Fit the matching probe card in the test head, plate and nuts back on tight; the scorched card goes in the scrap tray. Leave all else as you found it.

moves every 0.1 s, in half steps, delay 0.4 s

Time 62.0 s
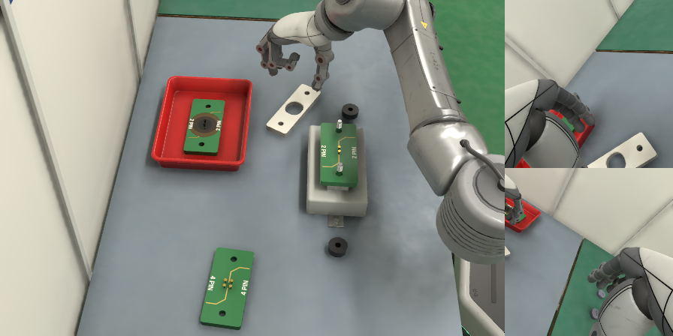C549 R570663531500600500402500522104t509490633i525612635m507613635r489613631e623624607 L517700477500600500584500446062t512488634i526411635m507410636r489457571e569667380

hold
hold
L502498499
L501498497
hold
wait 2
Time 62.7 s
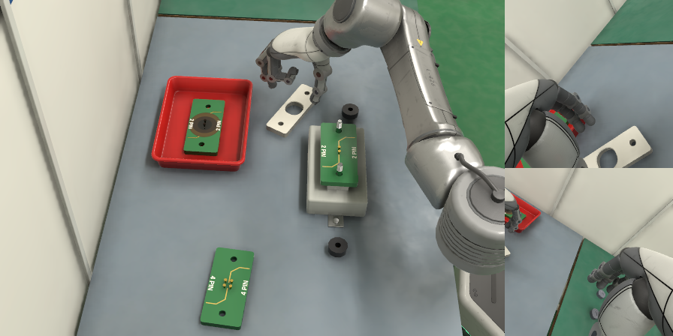C549 R570663531500600500402500522104t509490633i525612635m507613635r489613631e623624607 L517704477499600501584501446062t512488634i526411635m506410636r489457571e569669379

L503514501500502500500t501496500i500504500m500504500
L502528499t501495500i500505500m500505500
L500540500t500499500i500501500m500501499
L500542500t500494500i500502500m500503499r500500499
L503536501t500499500i500501500m500502500r500500501
L503522501t500498500m500501500r500500501
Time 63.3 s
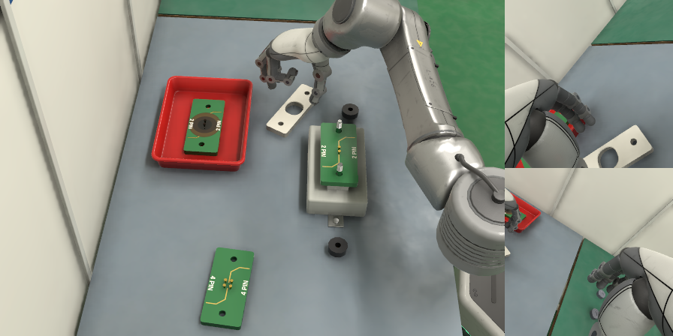C549 R570663531500600500402500522104t509490633i525612635m507613635r489613631e623624607 L517707476499600501584501446058t513486634i526413635m506412636r489457571e569671379

L503510501t500501500m501500500
hold
hold
hold
Lt500497500i500504500m499503500
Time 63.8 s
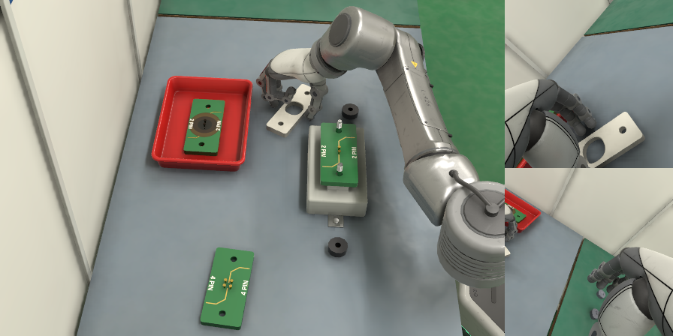C549 R570663531500600500402500522104t509490633i525612635m507613635r489613631e623624607 L517715476499600501584501446052t513483634i526415635m506415635r489457572e570676379

Lt501494500i500507500m499507500
Lt502490500i500510500m500509500
Lt502489500i500511500m500510500
Lt502489500i500505500m500504500
Lt500499500i500501500m500499500
Lt500495499i499502499m500501499r500500499
